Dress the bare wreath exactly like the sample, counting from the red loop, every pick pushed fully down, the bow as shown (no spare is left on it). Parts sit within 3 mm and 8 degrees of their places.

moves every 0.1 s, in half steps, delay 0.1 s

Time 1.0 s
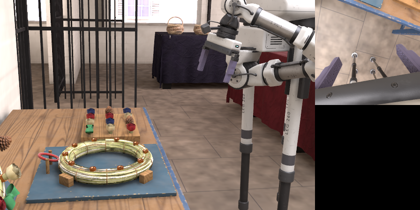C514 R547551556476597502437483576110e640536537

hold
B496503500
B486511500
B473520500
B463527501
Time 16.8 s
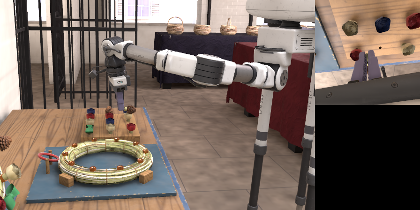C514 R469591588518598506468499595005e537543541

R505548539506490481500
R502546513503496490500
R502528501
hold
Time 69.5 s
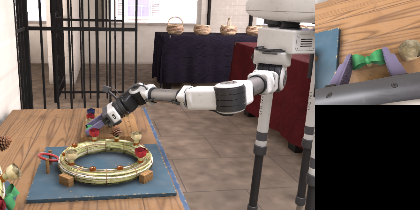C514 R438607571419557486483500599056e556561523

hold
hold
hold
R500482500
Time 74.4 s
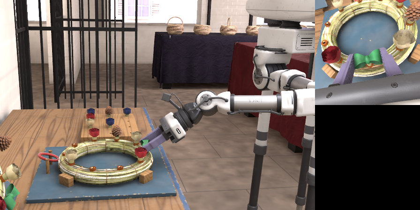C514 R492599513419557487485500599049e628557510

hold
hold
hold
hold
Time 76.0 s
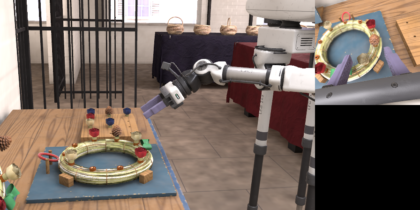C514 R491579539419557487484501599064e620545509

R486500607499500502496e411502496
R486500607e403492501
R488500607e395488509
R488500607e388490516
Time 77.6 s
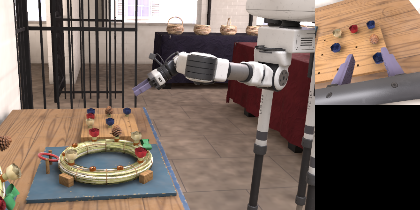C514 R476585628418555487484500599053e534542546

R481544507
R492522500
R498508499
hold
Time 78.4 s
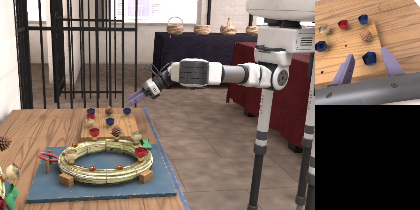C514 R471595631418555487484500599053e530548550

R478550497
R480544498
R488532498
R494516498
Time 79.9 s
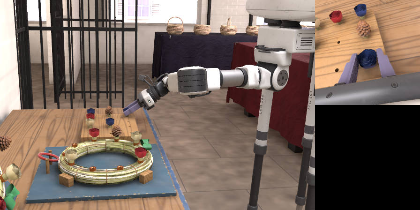C514 R466607630418555487484500599035e529554551

R500458500e503470497
R501428498e508458496
R499412491
R492402470
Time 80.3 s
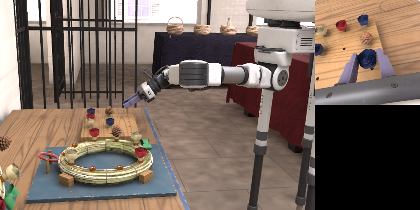C514 R466593629418555487484500599036e531546549

R486410450
R479430426
R473450410
R471470399
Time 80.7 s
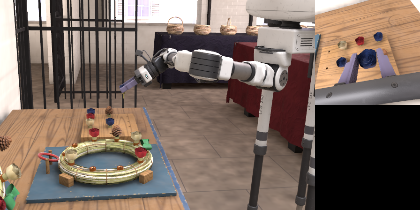C514 R462577615418556487484500599036e541539538

R470484394e565498438
R469494392e566502443
R469498392e564506449
R470500392499500502500e560510456
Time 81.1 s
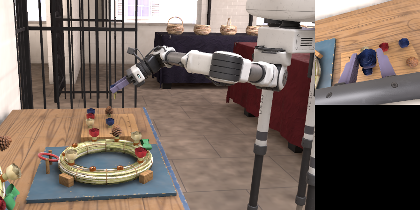C514 R457575595418556487484500599036e552539528

R470500392
R470500394
R470500392
R470500392
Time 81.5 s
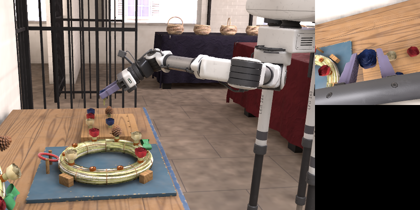C514 R450575569418555487484500599036e567542518

R470500392e537504482
R470500394e529498488
R470500394
R470500394
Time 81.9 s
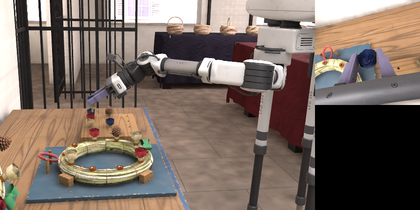C514 R444575548418555487484500599036e572543515

R470500392
R470498392
R470500392
R471504397
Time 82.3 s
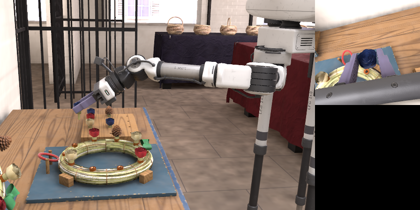C514 R437575522418555487485500599036e574545514

R473510404
R479514425
R488514450
R494508477
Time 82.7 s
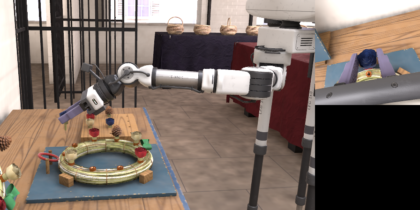C514 R433578506418555487485500599036e571549515

hold
hold
hold
R501514498500500500504
R504530495
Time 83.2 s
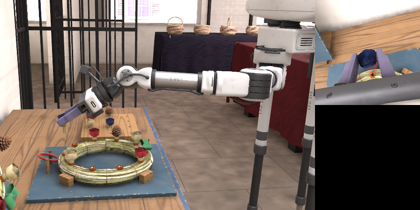C514 R432578505417555487485500599036e571549515

R504548493
R506560494
R503556497
R501542498e500512500
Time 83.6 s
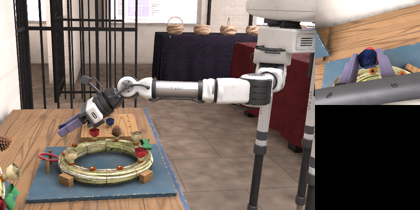C514 R433588504418555487485500599035e572554514

R500532500e500508500
R502530501
R500528500
R500526500
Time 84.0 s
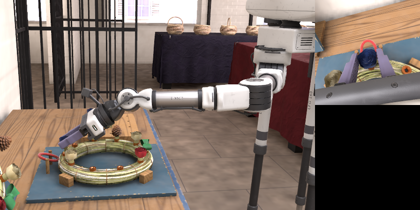C514 R434596504417555487485500599035e572558514

R500514500
hold
hold
R500506500501500498518
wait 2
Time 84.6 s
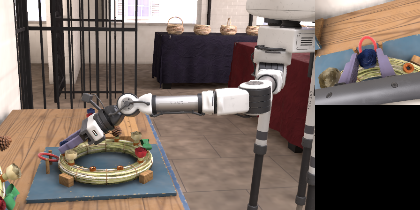C514 R433598504417555487485500599035e572559514

hold
hold
hold
R502494501
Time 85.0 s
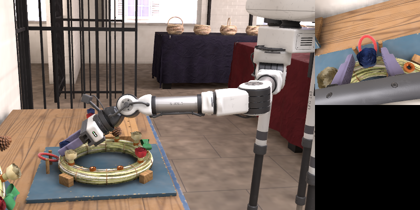C514 R433599504418555487485500599053e572559515

R504480501
R506460502
R508432507
R514416517
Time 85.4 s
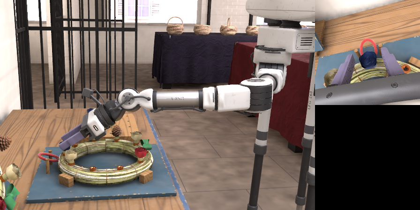C514 R434593504418555487485500599053e572557514

R518426550
R522452584
R522478603
R521492607500498500500
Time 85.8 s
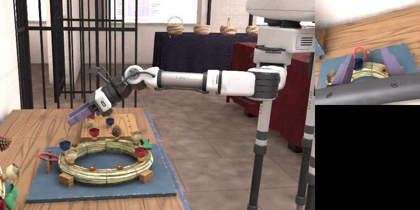C514 R438580517418555487484500599053e576548513

R521498609e490488505
R520500611500498500500
R520502611
R521502609501498498500
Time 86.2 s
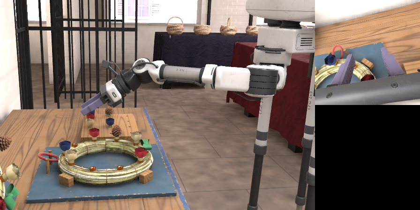C514 R443579544418555485483500598053e574546514

R521502609e464496516
R521500609500498500500e461490519
R521500609500498500500e452492525
R521502609e449494528
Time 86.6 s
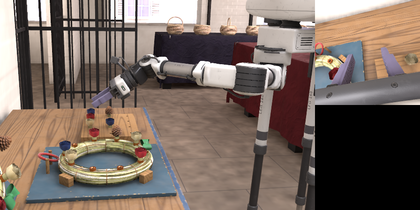C514 R447579564418555484481500598053e568545517

R521500609500498500500e443494535
R521500609e439490542
R521500609500498500500
R521502609
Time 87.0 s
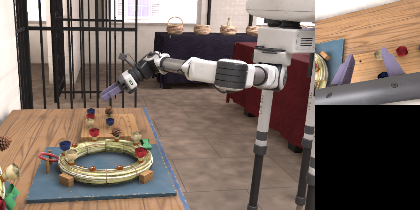C514 R452579591418555483480500598053e552543527

R521502609501498498500
R519504608
R517510608500498500500
R512522604e435504582
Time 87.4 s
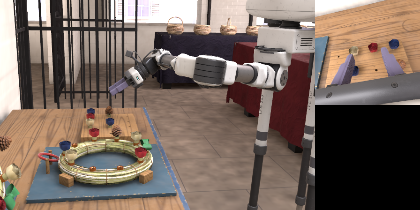C514 R456580614419555482478500598053e537543541

R500544588500498500500e447512571
R488562565e456530560
R484560533e474536536
R485546508e490526514
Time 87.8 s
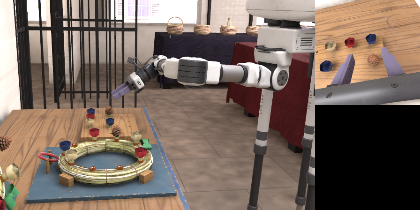C514 R455590628419555481477500597053e529547552

R490526497e499512502
Re500504500
hold
hold
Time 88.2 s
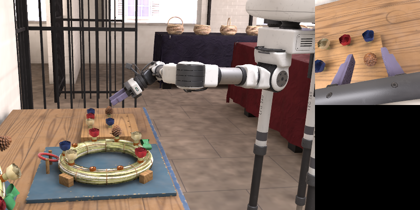C514 R453594628419555481477500597053e528550554

hold
hold
R496510499
R490524499
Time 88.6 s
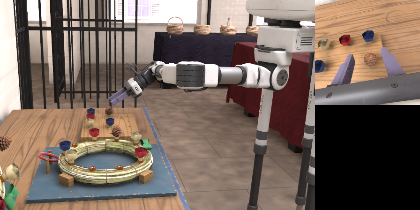C514 R453595628419555481477500597053e528551554

R484542497
R480550496
R483544495
R489530496
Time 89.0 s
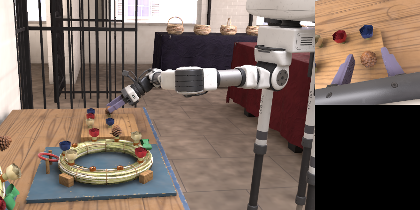C514 R449603627419555481477500597053e527555555

R494516498
hold
hold
R500500500500500500475
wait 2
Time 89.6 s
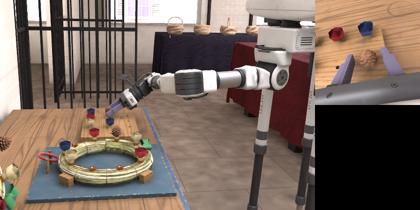C514 R448606627419555481478500597053e527557555

hold
hold
hold
hold
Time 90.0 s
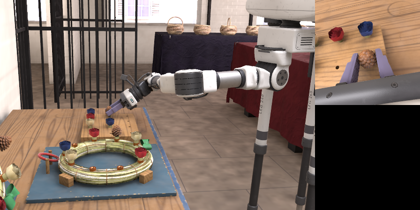C514 R448606627419555481478500597032e527557555

R500500500500500500495
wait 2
R500482500500500500508
R500460500
R501432498e503460497
R502414492e509444490
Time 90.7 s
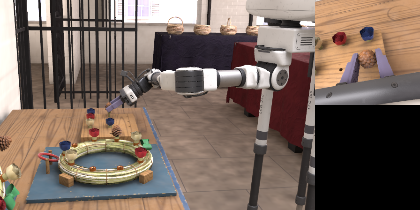C514 R448598627419555481477500597032e527553554

R501406475e517448478
R502410454e528456463
R503426430e542462444
R504448411e554474433
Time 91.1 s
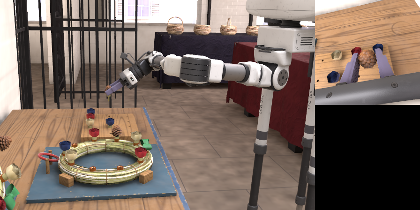C514 R449581620419555481477500597032e531544550

R504468399e562484427
R505482395
R503492394
R505498395
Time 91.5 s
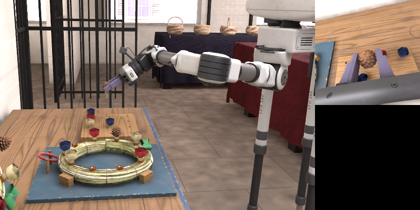C514 R450575598419555481478500597032e544541535

R506500393
R506500391e575504448
R504500392e572502455
R504500392e571508459
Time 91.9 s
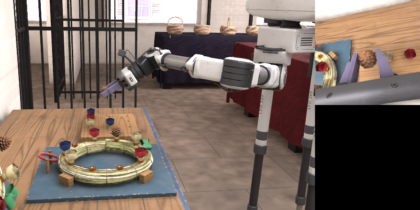C514 R452575575419555481478500597032e559542522

R506500393e567508466
R506500393e566508470
R506500393e562506475
R504500392e556506480
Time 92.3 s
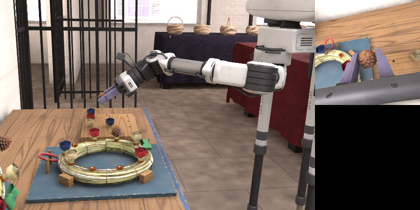C514 R453575549419555481478500597032e578544513

R504500392e553504483
R506500393e550502486
R506500393e543498490
R506500393
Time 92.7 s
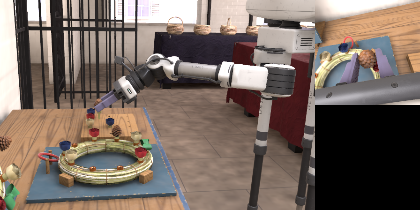C514 R454575529419555482478500597032e586545511

R506500393
R506500393
R506500393
R506500393497500501500
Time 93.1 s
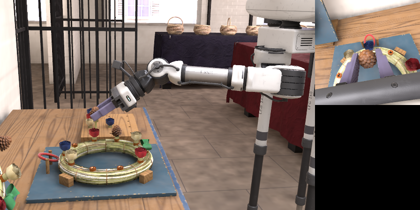C514 R456575506419556482478499598032e592545509

R505504397
R505510403
R504512426500498500500
R502514453
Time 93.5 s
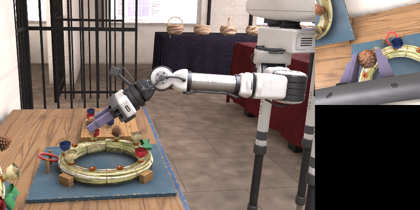C514 R457577485419555482478500598032e594549509

R501508477
hold
hold
R500500500
R500502500500500500504
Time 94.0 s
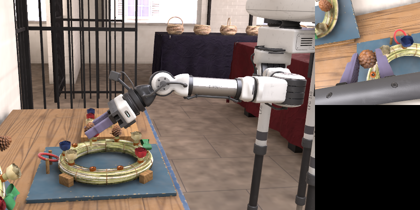C514 R457578480419555481477500597032e593551509

R503514499
R503530497
R506548495
R506560495
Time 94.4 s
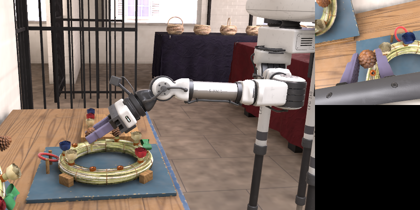C514 R458584480419555481477500597032e594554508

R503556497
R501542498
R500532500
R500530500
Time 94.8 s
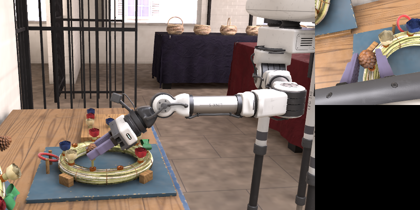C514 R458594479419555481477500597032e594559508

R500528500
R502524501
R502514501
hold
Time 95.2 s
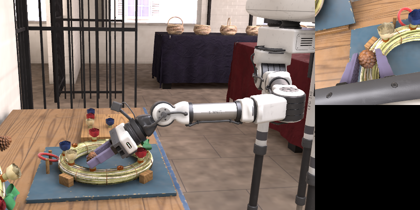C514 R458598479418555481477500597032e594562508

hold
R500506500501500498520
hold
hold
hold
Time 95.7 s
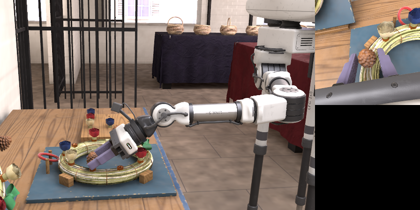C514 R458599479419555481477500597047e594562508

hold
hold
R500490500
R504474501
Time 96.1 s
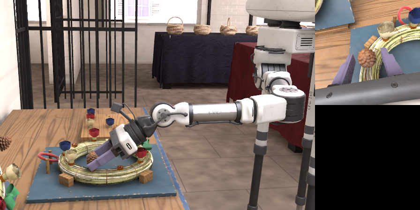C514 R458598479419555481477500597052e594561508

R508450507e511464497
R512426516
R510426541
R509448574
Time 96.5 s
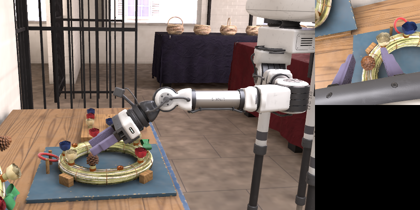C514 R460585484419555481477500597052e597553508

R508474597
R505490604
R504496608
R504500608501502498500
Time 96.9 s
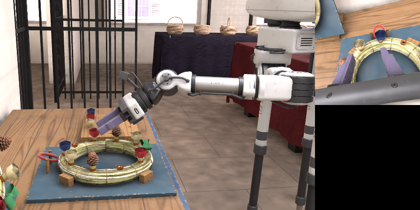C514 R462581505419555481477500597052e599549508

R504502608
R502502607e476498503
R502500607501500498503e467496505
R504500608e463500505
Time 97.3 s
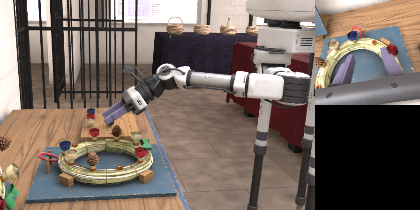C514 R462581525419556481477500597052e596550508

R504500608e458498508
R504502608e451500510
R502502607e441498515
R502502607501500498500e436494518
